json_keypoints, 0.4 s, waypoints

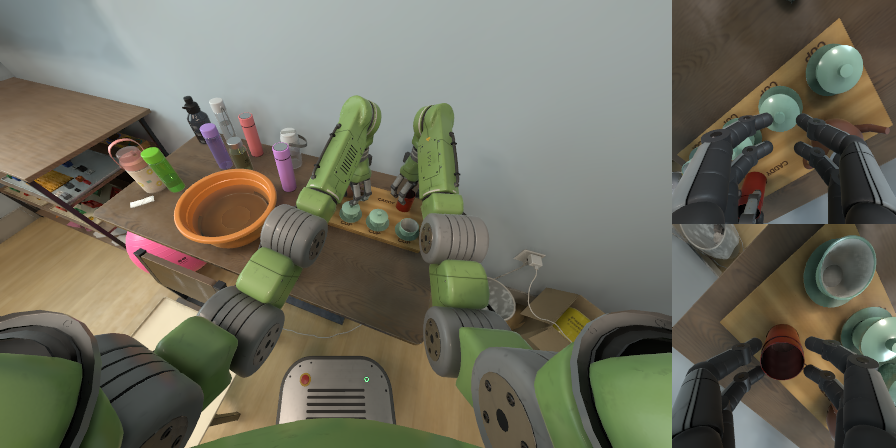R 638 -241 835, 0 0 -100, -52 85 0, 47, tips 19 -32 146, 18 31 147, -18 31 146, -18 -31 147. L 606 -56 863, 0 0 -100, 87 49 0, 25, tips 18 21 147, 18 -20 147, -18 -20 147, -18 20 147. Base. Head 0 53. Camera 109 -2 1381, 60 0 -80, 0 -100 0
{"right": {"points": [637.6, -241.3, 954.8, 655.3, -269.5, 834.7, 620.3, -212.4, 834.8], "thumb": [18.6, -31.5, 146.4], "index": [18.4, 31.5, 146.6], "middle": [-18.4, 31.2, 146.4], "ring": [-18.4, -31.4, 146.7]}, "left": {"points": [606.2, -56.6, 983.3, 626.1, -45.4, 863.3, 586.8, -67.5, 863.3], "thumb": [18.3, 20.6, 147.2], "index": [18.4, -20.5, 146.6], "middle": [-18.4, -20.5, 146.6], "ring": [-18.4, 20.3, 146.5]}, "base": [0.0, 0.0, 0.000], "head": [0.000, 0.929]}

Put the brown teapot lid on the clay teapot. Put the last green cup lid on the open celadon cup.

{"right": {"points": [637.0, -212.8, 996.9, 652.7, -234.9, 876.8, 621.9, -189.8, 877.0], "thumb": [18.6, -23.5, 146.4], "index": [18.4, 23.5, 146.6], "middle": [-18.4, 23.2, 146.4], "ring": [-18.4, -22.4, 146.7]}, "left": {"points": [615.6, 27.3, 1014.2, 632.6, 42.8, 894.3, 599.7, 11.8, 894.1], "thumb": [18.3, 20.7, 147.1], "index": [18.4, -19.9, 146.8], "middle": [-18.4, -20.2, 146.4], "ring": [-18.4, 20.1, 146.5]}, "base": [-0.1, 0.1, 0.000]}
